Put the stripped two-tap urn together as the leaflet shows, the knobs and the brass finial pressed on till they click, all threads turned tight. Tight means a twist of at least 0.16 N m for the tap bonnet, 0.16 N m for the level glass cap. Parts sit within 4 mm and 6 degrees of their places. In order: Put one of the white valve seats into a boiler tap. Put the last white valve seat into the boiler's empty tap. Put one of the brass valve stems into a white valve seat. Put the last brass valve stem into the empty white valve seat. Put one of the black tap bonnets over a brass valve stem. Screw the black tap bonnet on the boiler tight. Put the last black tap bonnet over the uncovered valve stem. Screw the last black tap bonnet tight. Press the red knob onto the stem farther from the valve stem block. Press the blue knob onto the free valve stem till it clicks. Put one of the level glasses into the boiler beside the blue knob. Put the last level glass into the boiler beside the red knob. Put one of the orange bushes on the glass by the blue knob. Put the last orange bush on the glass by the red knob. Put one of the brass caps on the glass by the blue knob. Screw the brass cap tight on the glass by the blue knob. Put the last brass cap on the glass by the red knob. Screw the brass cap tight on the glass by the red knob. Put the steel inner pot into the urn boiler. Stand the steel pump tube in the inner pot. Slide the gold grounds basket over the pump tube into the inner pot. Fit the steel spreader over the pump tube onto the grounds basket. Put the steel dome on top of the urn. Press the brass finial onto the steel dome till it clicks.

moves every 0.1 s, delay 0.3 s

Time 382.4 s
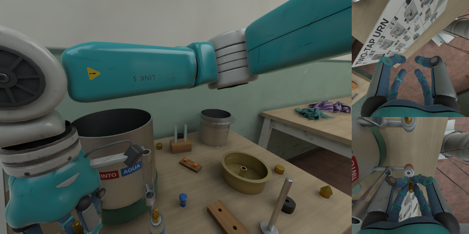C521 R466556280500600500463500407008t500490622i512500623m500511623r491500622e527498319 L388516241500600500590500543030t500522623i522500623m500478623r478500623e369466171

R500504500t501521486i469501477m502468475r529501477
R500505500t501521486i469501477m502468475r529501477
R501505500t501521486i469501477m502468475r529501477
R501504499t501521486i469501477m503468475r529501477
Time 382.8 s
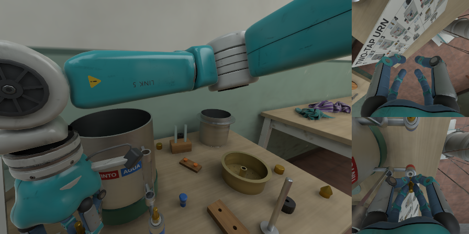C521 R466558281500600500463500407008t500490622i512500623m500511623r491500622e527499318 L388516241500600500590500543030t500522623i522500623m500478623r478500623e369466171

R500504499t501521486i469501477m503468475r529501477
R500503499t501521486i469501477m503468475r529501477
R500502500t501521486i469501477m503468475r529501477
R500502500t501521486i469501477m503468475r529501477
